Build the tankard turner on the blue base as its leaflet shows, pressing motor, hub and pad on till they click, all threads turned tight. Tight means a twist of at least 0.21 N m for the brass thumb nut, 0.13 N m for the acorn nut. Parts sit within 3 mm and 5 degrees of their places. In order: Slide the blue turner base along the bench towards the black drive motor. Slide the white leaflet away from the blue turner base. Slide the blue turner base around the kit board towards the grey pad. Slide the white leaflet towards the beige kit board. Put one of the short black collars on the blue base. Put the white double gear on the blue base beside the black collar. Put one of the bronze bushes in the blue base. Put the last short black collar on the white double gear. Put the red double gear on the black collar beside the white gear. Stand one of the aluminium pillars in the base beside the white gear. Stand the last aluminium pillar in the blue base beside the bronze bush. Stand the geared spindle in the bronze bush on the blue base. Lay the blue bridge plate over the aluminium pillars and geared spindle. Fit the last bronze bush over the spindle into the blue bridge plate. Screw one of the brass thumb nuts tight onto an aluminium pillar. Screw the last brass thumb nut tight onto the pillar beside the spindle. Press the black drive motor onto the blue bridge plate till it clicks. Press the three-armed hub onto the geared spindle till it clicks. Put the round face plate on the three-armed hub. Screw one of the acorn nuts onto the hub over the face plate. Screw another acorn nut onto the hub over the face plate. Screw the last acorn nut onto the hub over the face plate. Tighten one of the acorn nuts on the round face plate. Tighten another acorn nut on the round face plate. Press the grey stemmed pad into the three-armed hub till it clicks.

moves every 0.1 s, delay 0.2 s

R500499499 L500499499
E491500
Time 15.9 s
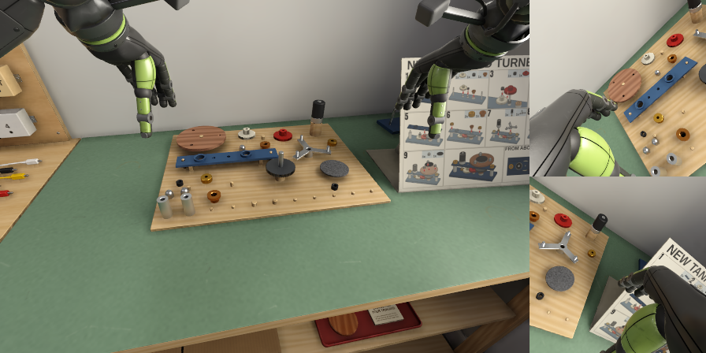C538 R567550359499600500498500600096t515488623i521606624m504606625r487607622l472604602e611544288 L456546350500600499501499400096t515512623i521394624m504394625r487393622l472396602e398533290 E499537

E469501
E438503
E404504
E377506
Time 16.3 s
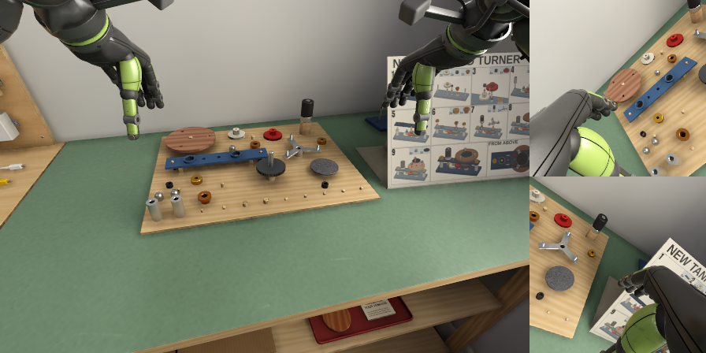C538 R553550366499600500487500599096t515488623i521606624m504606625r487607622l472604602e604544300 L443546344500600499512499401096t515512623i521394624m504394625r487393622l472396602e392533279 E493537

E361506
E357506
E364506
E384505
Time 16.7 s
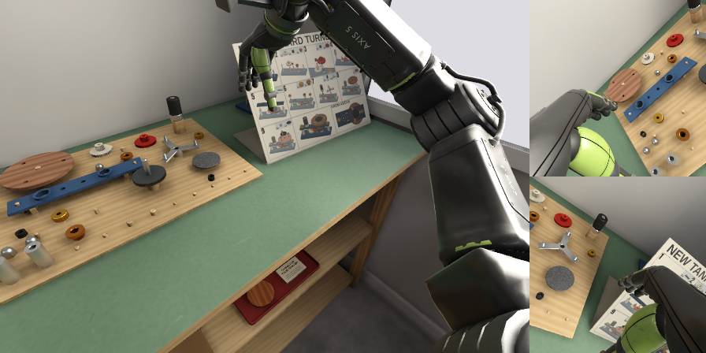C539 R472549372500600500437500577096t515488623i521606624m504606625r487607622l472604602e550544344 L390545296500600499563499422096t515512623i521394624m504394625r487393622l472396602e382532213 E461539

E415504
E450502
hold
hold
